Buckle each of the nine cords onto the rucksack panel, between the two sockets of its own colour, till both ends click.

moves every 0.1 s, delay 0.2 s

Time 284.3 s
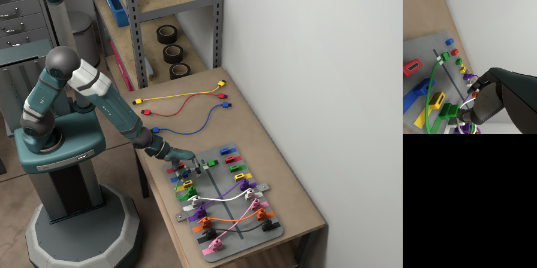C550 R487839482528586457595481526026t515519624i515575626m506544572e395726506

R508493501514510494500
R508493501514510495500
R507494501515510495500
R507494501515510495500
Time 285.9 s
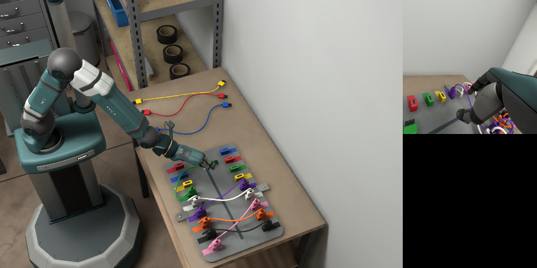C550 R501829487549585516576467444025t515519624i515574626m506543574e397727505

R500499500
hold
hold
B499500500
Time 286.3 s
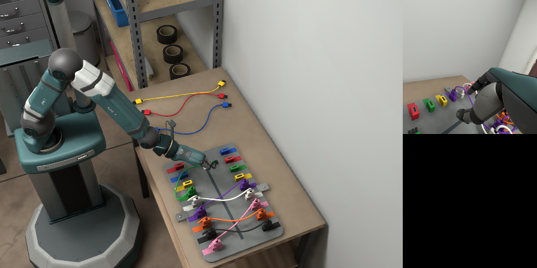C550 R502828488552583520573469439025t515519624i515574626m506543574e397727505

B492500500
R500500500 B480500500
R499499502500500500500 B466500500
R499499502 B454500500
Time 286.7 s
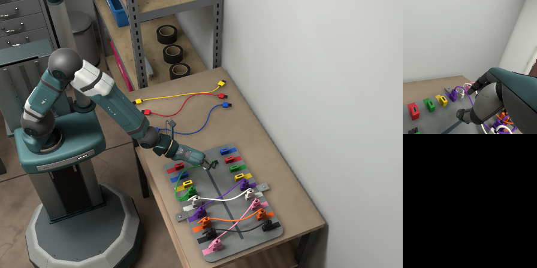C550 R502828488552583520573469439025t515519624i515574626m506543574e396727506

B445500500
B441500499
B440500499
B444500500
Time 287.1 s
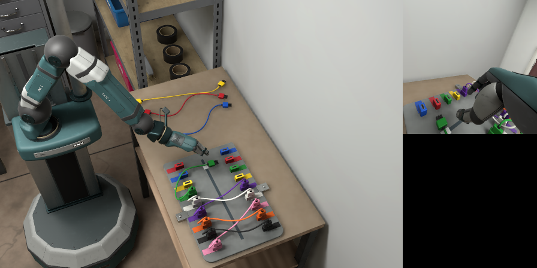C550 R495828506552583520573469439025t515519624i515574626m506543574e390727523

B451500500
B461500500
B474500500
B489500500
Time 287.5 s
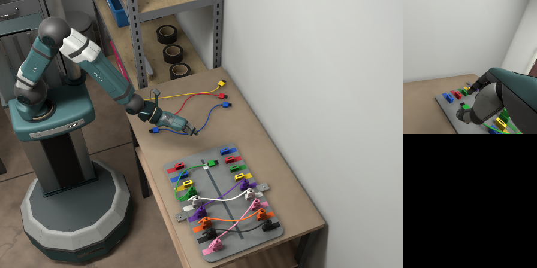C550 R485828528552583520573469439025t515519624i515574626m506543574e380727546

hold
hold
hold
hold
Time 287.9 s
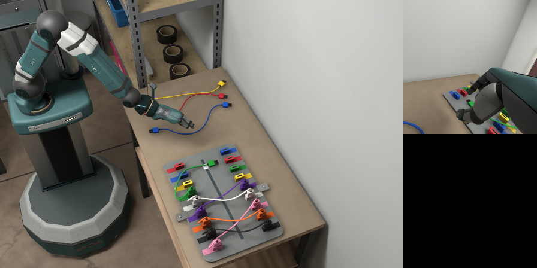C550 R483828534552583520573469439025t515519624i515574626m506543574e378727552

hold
hold
hold
R501503495502502499500
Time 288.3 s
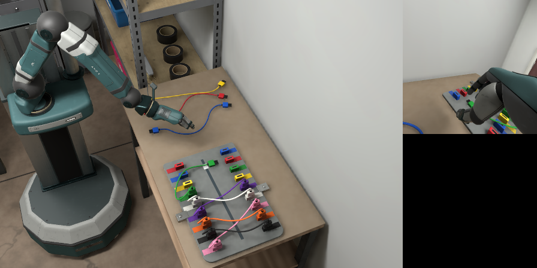C550 R483828534552583520573469439025t515519624i515574626m506543574e378727552

R503507490505505498500
R506512485508507497500
R507515481510509496500
R507516477512511495500
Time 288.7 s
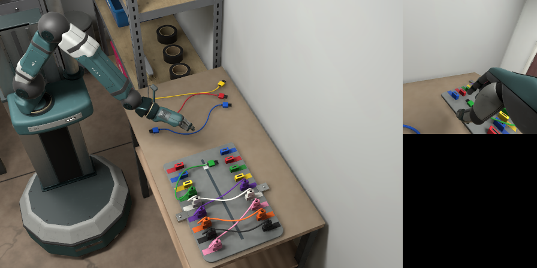C550 R484829532554582521570470436025t515519624i515574626m506543574e379729551

R508517476513511495500
R508518475513511494500
R508519475513511494500
R508519475512511494500
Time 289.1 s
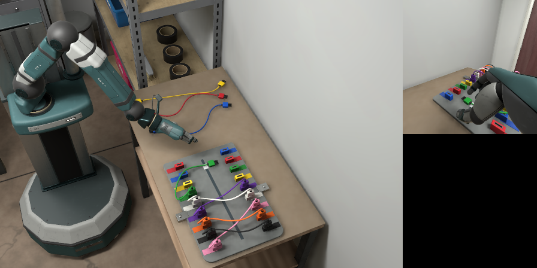C550 R488836524563574526558478421025t515519624i515574626m506543574e387734546

R507519474512511494500
R507518477512510494500
R506516479510509494500
R505512484508506496500
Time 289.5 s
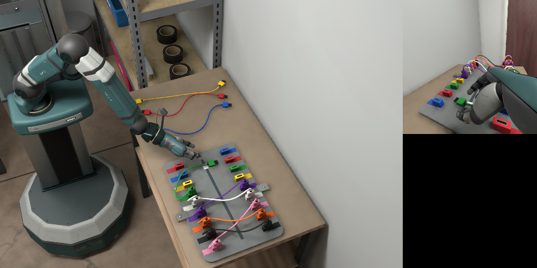C550 R492844513573562528543490410025t515519624i515574626m506543574e394743540

R503508488505504497500
R501504493503503498500
hold
R499499499500500500500
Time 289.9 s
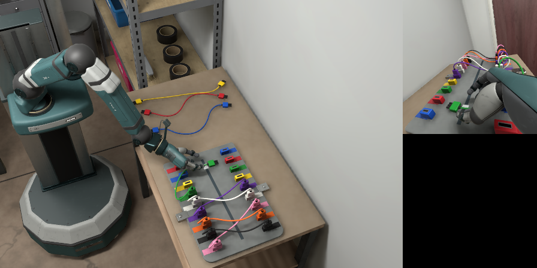C550 R494849507580554528533499406025t515519624i515574626m506543574e398749536

hold
R501500500
R506505502500499501500
R512509505499498501500
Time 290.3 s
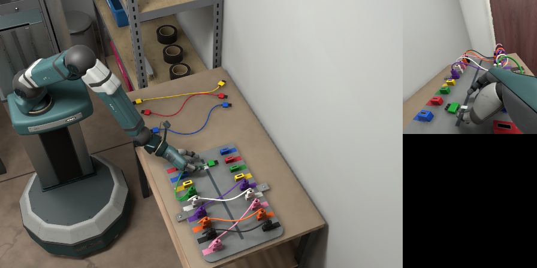C550 R494849506580553528532500405025t515519624i515574626m506543574e398749536

R518513507499497501500
R520514507
R517512507500498500500
R512508505
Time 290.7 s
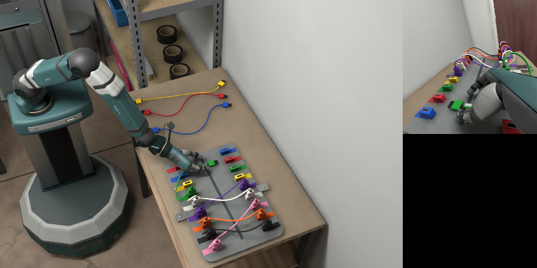C550 R499853508579554529535500406025t515519624i515574626m506543574e401753536

R506504502500499500500
hold
R500501500
Rt499505500i500494499
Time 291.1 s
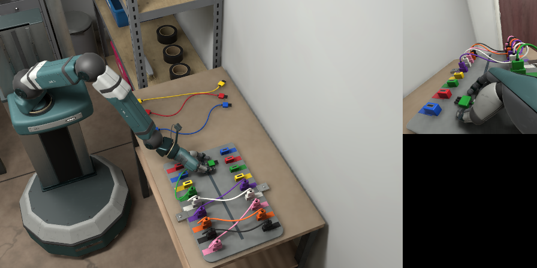C550 R505856510578554531537500407024t515519624i515574626m506543574e405758537

hold
Ri500494500
Rt499504500i500496500
Rt499504500i500496500
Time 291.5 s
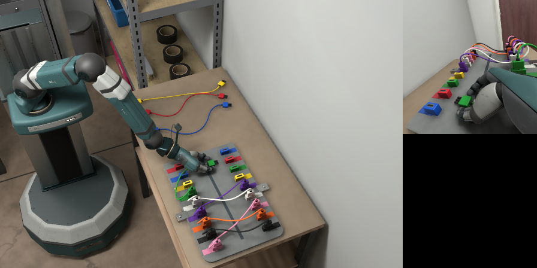C550 R505857510578554531537500407019t516523624i515570625m506543574e405758537

Rt499504500i500495500
Rt499504500i500495500
Rt499505500i500495500
Rt500505499i501494499
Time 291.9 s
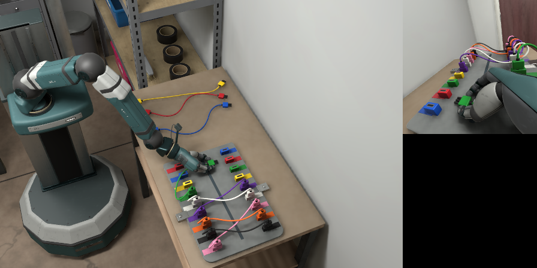C550 R505856510578554531537500407014t516526625i515566626m506543574e405758537

Rt501518495i503482494m500500497
Rt502529488i505471487
Rt502530488m500500497
R500500500t501521493i503479492m500500497
Rt501520493i503480492m500500497
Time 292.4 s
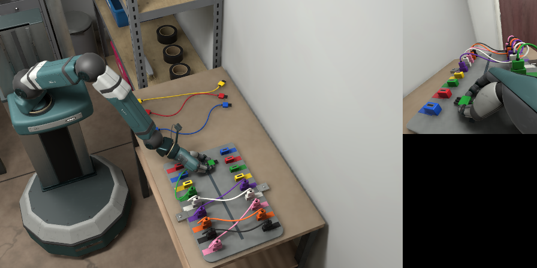C550 R505857510578554531537500407010t517528624i516563625m506543572e405758537

Rt501523492i504477491m500500497
Rt502527490i505474489m500500497
Rt503530488i506471487m500500497
R500499500t503531487i506470486m500500497
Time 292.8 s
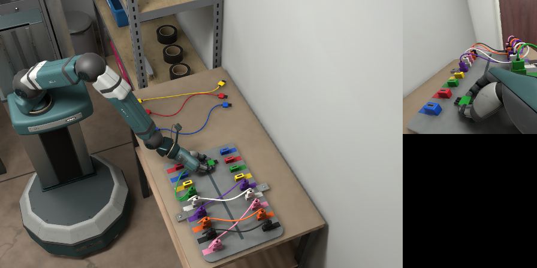C550 R505856510578554531537500407010t516528624i515563625m507543568e405758537

R500489500498499501500m500500497
R501478500496498502500t502528489i505472488m500500497
R503472499492496504500t501520493i504479492
R505473499489493507500t500513496i502486495m500501498
R506478499487492508500
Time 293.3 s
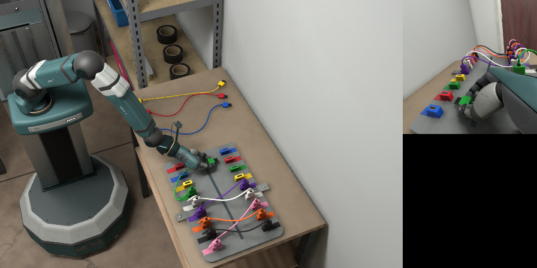C550 R505852510577556531539498408010t516529624i515563625m507543564e403755537

R506482500485491508500t501514496m500502499
R507486500485491508500m500501500
R507488500486491508500
R506490500486490508500
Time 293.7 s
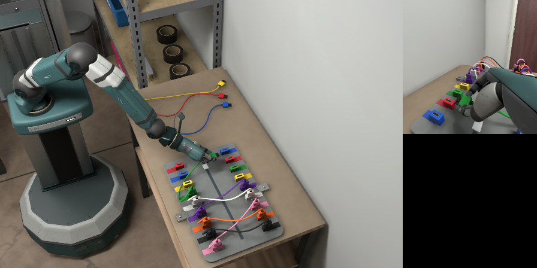C550 R507843509567570527550485414011t515528624i515564625m507545562e399749539

R507489500485490508500
R507489500486490508500
R506490501486490508500
R506491501486490507500
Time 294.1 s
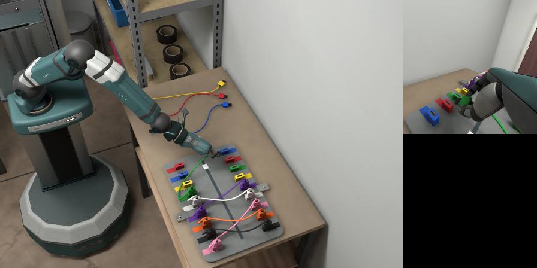C550 R509839509554582519564475427012t515528624i515564625m507545562e398747540

R507492500486490507500
R507493500487489508500
R507494500487489508500
R508494500487489507500
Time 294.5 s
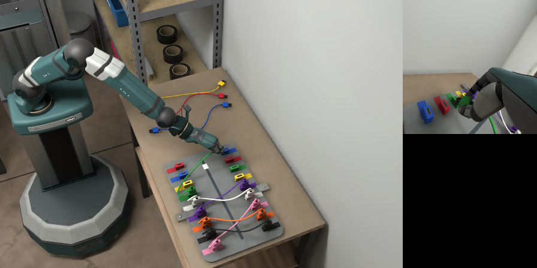C550 R512835509542590508577469444012t515528624i515563625m507545562e398747541

R508495500486489507500
R508497500486488507500
R509499500487488507500
R510500500487488507500
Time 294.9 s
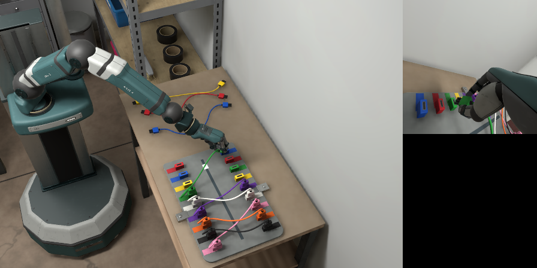C550 R515833508531595495588470464012t515528624i515563625m507545562e399748541

R510500500487488506500
R509501500487488506500t502514496i502487496
R509500499487488506500
R509501499488488507500
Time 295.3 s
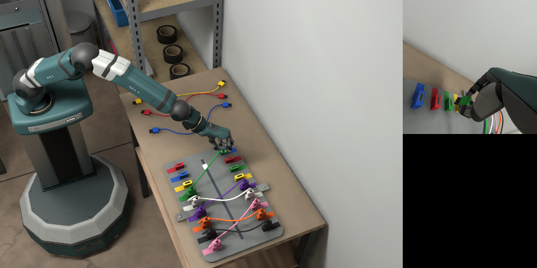C550 R518833507523595480596475487012t515528624i515563625m507545562e402752541

R509501499488488507500
R509502500487487506500
R509502500487487506500
R508504500488487506500t502516496i503485495
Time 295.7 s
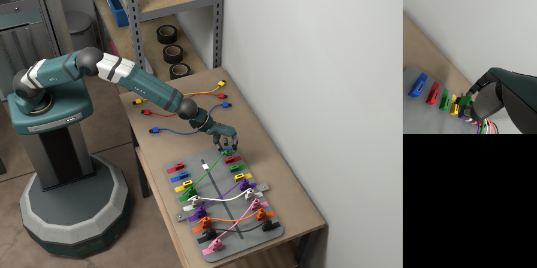C550 R522833506518592466598484509012t516528624i515564625m507545562e405757541

R508506499488488506500t501514496i502486496
R507511499489489505500
R506516500491490504500
R504518500
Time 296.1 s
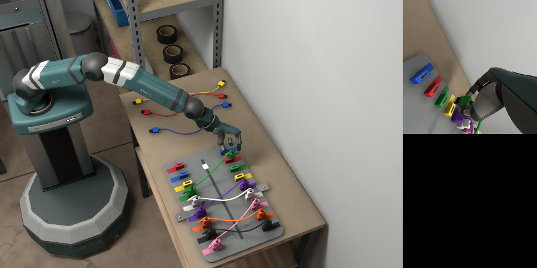C550 R526835506517586453595497530012t516528624i516564625m507545562e409763542

R501517500498498501500
R499512500
hold
hold
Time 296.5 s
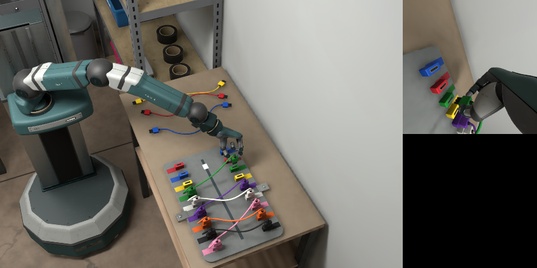C550 R528842505518583447592504538012t516528624i515564625m507545562e411768541

hold
hold
R499501500499500499500
R499502500
R499502500499499499500
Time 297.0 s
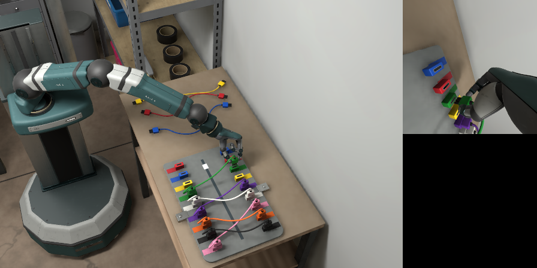C550 R528843505519583447592504539012t516528624i515564625m507545562e412769541

hold
R500502500
R500503500
R500503500
